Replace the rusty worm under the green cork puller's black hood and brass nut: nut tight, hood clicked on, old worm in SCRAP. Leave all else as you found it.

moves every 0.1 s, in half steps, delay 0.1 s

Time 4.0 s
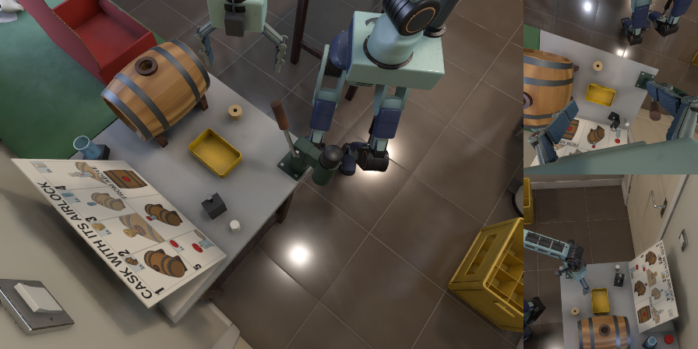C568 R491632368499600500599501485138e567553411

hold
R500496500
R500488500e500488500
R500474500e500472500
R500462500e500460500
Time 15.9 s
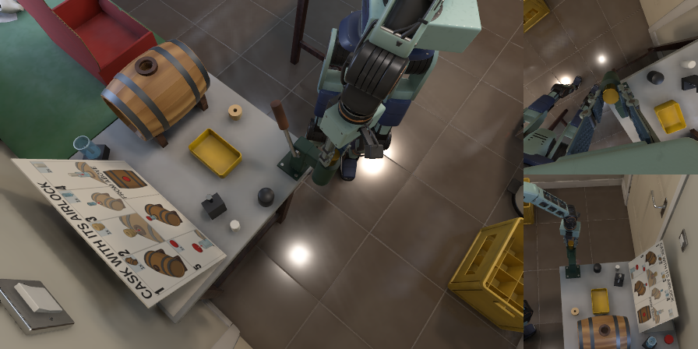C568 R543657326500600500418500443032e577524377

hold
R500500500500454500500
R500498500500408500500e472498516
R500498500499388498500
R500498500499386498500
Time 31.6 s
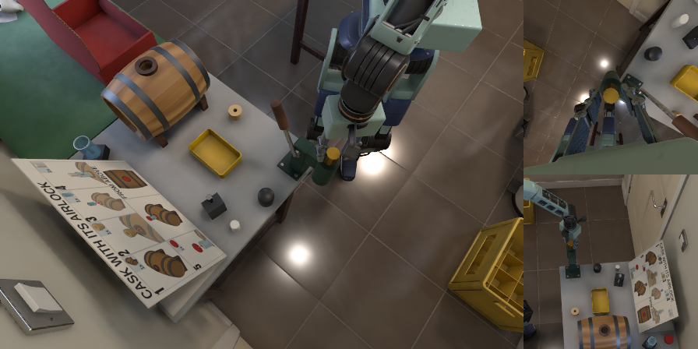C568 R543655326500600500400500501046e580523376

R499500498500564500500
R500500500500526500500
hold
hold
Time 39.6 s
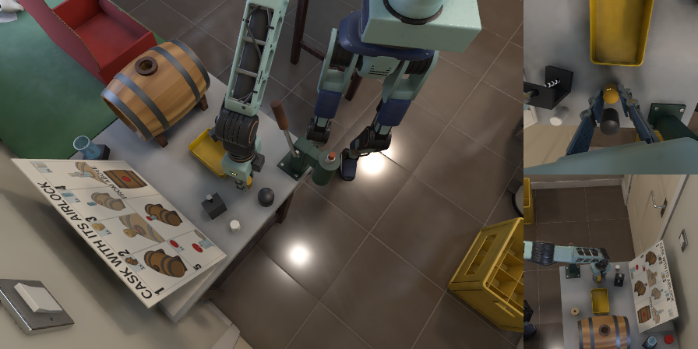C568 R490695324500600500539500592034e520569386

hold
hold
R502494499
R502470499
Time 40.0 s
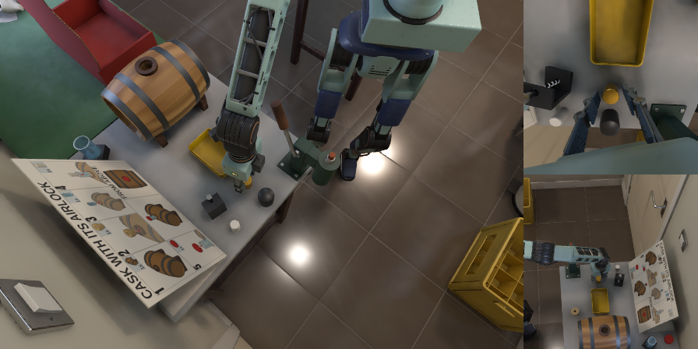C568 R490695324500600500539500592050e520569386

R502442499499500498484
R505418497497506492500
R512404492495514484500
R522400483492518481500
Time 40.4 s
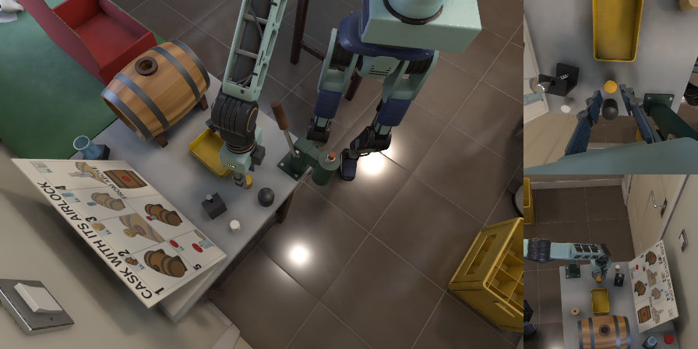C568 R492678323505600497543500590034e522560391

R535404477491520482500e507462532
R553414475491518482500e510462529
R568422476491518482500e516458528
R579436486491518482500
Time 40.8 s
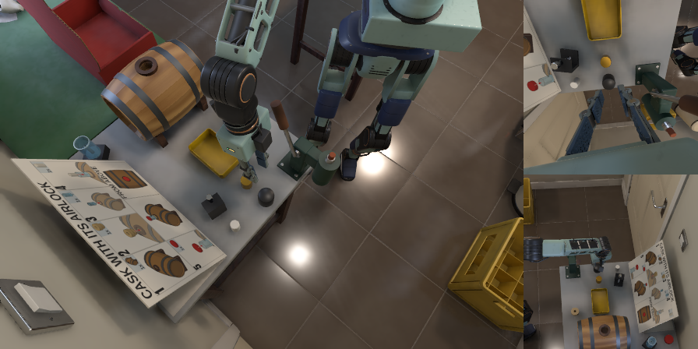C568 R502659318516598489555501583034e525551398

R589448496489518483500
R595462514489518483500
R597472527489518483500
R597482534487518484500
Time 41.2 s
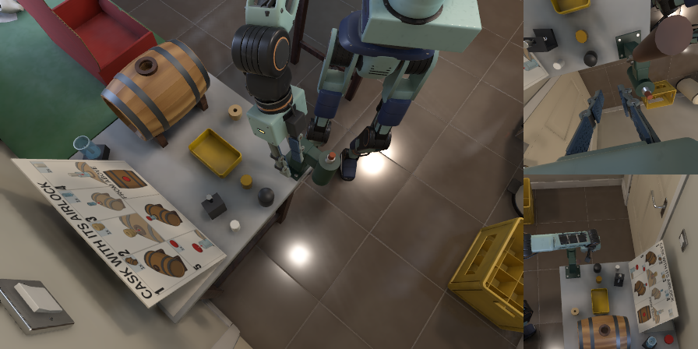C568 R522650320525594478567500575034e531539408

R592492538487518484500
R581496532487518484500
R563498523487518487500
R538502513492510491500
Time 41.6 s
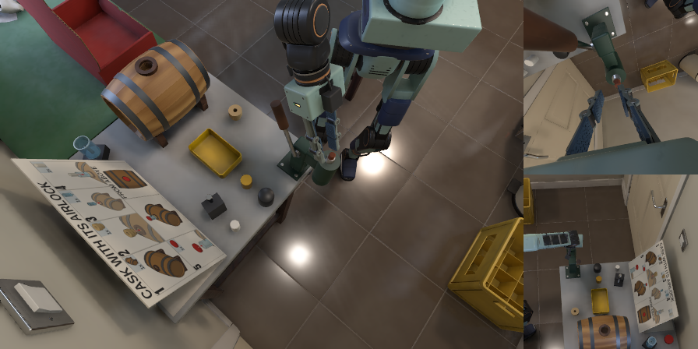C568 R540648326529589464576501565034e536532420

R512502504
R501500497501500497500
R499500498
R501504502
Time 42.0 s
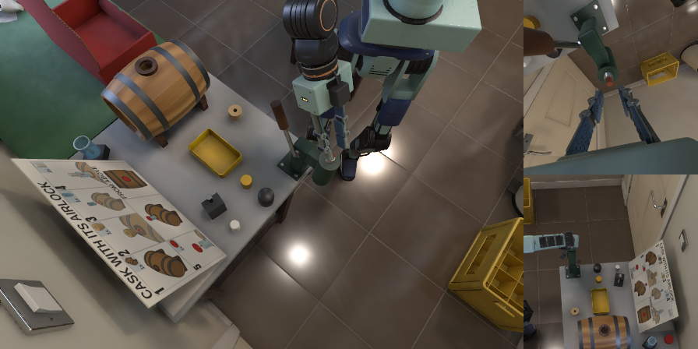C568 R542648327530588463577500563034e536533421

R499520503
R499536503
R498534501
R498524501
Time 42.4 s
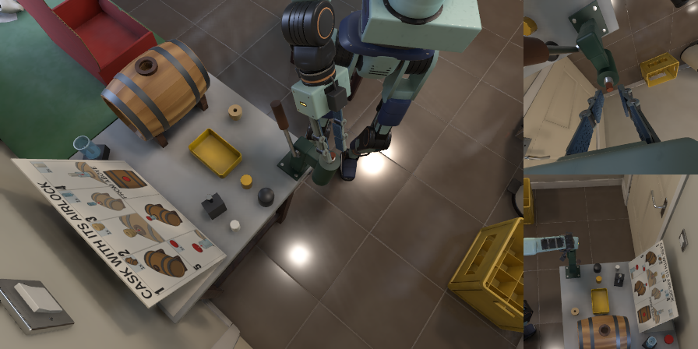C568 R542654327531588463577500564034e533535420

R500510500
hold
R500500500
R500500500500500500473
hold
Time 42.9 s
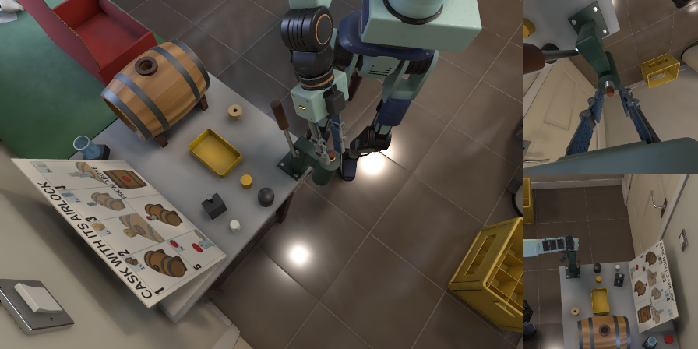C568 R542656327530588463577500564034e532536419

R500502500
hold
hold
hold
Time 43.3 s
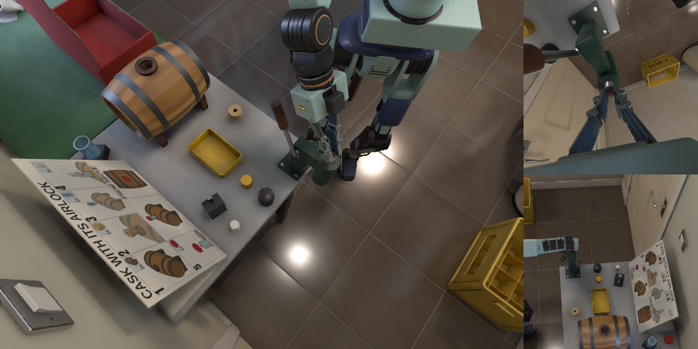C568 R542656327531588463577500564014e532536419

hold
hold
R500482500
R500462500
R500442500
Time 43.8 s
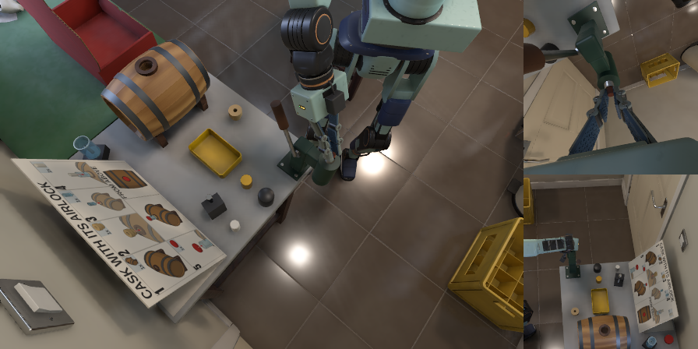C568 R541654327531588463577500564013e532536419

R500430500
R500420500
R500416500501498502500e538468521
R495412496511496509500
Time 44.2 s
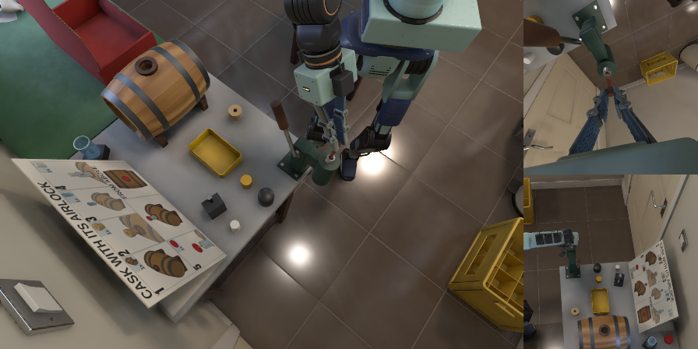C568 R541640327530588463577500563013e540528424

R483414489520494520500
R460442476527494526500
R432486470528494527500
R417530476526496528500
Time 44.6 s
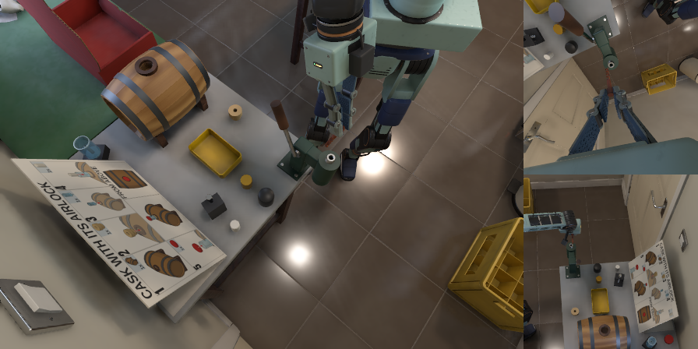C568 R537623325519595475575502566013e552520418

R416560486526496528500
R420574495525496531500
R420578502525496531500
R420582510527496530500e476546432
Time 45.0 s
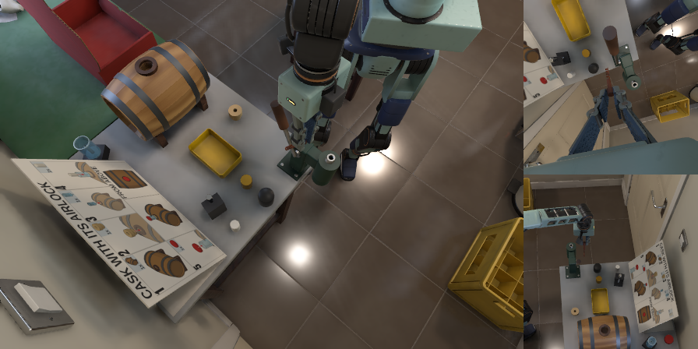C568 R520633322500600496572503569013e546527401

R422582516526496528500e478550433
R422582520526498528500e483552434
R422580523526498528500e486554435
R422580527526498528500e486560435
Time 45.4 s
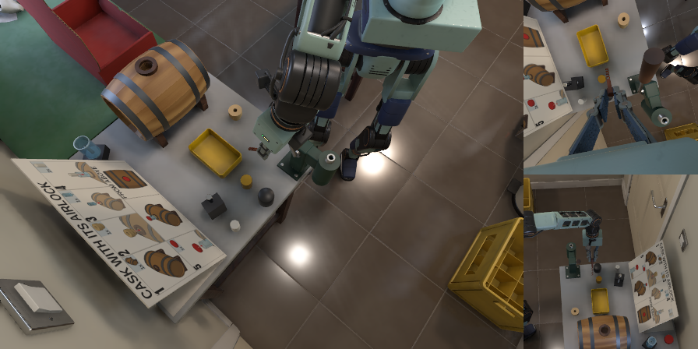C568 R501653326478596518570502571013e540541383

R423582532526496528500
R425582535525496527500
R428582536527498526500
R436584533527498526500
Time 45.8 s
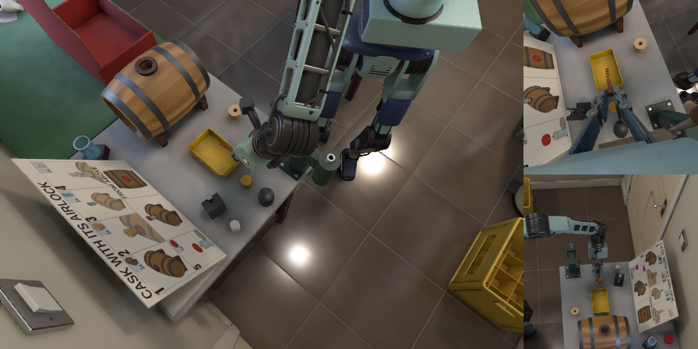C568 R486668332462586534568502573013e537553373

R448590530524498522500
R470590520514498514500e493588461
R489580509e493566478
R499550503e496536491
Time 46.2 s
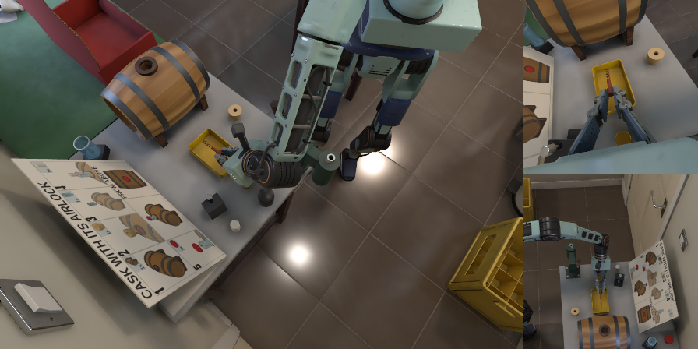C568 R475686337450573547568499573013e536572361

R503518501500498500500e499510498
hold
hold
R500502500
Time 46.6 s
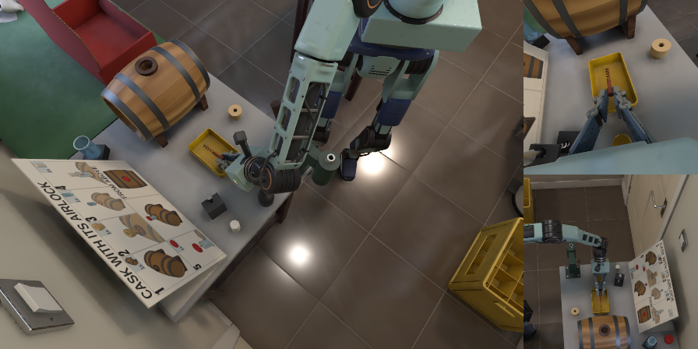C568 R475692338449572547567500574013e536577360

hold
R500502500500500500515
hold
hold
